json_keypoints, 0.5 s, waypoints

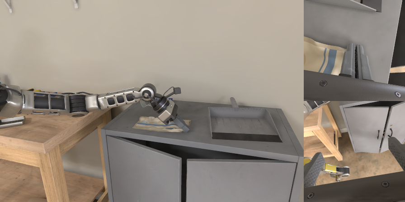R 340 -60 1235, 0 83 -56, 100 4 5, 110. L 576 590 917, 70 13 -70, 12 -99 -6, 2. Camera 728 -205 1306, -33 89 -32, 94 33 -3
{"right": {"points": [340.0, -159.1, 1302.6, 274.6, -62.2, 1232.2, 404.4, -57.2, 1238.6]}, "left": {"points": [492.0, 575.0, 1001.7, 577.5, 579.3, 916.8, 574.8, 601.0, 918.0]}}

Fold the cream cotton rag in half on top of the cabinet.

{"right": {"points": [340.2, -159.1, 1302.6, 274.8, -62.2, 1232.2, 404.5, -57.2, 1238.5]}, "left": {"points": [493.0, 568.0, 1006.6, 578.9, 562.3, 920.4, 573.9, 603.6, 922.7]}}
